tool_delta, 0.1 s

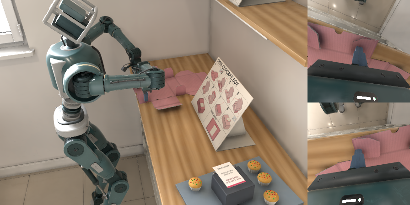R -110 964 1506, -2 100 4, -28 -4 96, 0. L -159 961 1666, 2 100 -4, -28 4 96, 0. Base. Camera 984, -4 55 83, 100 7 0

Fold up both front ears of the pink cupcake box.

R500478471493500500501 L501521474509500500500 B500500500
